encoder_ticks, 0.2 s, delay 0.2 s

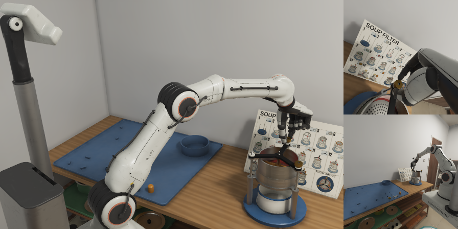R joints 14 36 66 0 49 -35, 825 -141 279, 0 0 -100, 100 1 0, 16, tips 20 40 176, 22 90 177, 10 64 99, -14 59 88, -31 58 79. Torso joints 519. Base. Camera -442 -795 1036, 63 65 -42, 71 -71 -4
2213,2460,2802,2053,2604,1652,16,20,40,176,22,90,177,10,64,99,-14,59,88,-31,58,79,519,0,0,2048

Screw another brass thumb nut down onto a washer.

2213,2460,2803,2053,2603,1652,2,2,50,177,41,81,178,10,64,98,-14,59,87,-31,58,79,519,0,0,2048
